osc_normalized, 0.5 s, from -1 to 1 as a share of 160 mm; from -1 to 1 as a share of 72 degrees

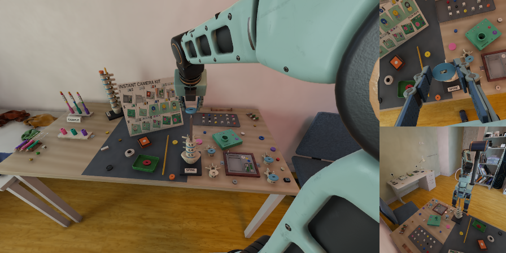R 522 117 388, 52 -3 -86, -4 -100 1, 46. Base. Camera 5 133 702, 77 -2 -63, -2 -100 0

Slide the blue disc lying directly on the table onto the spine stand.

[0.000, 0.000, -0.073, 0.000, 0.000, -0.007, 0.44, 0.000, 0.000, 0.000]
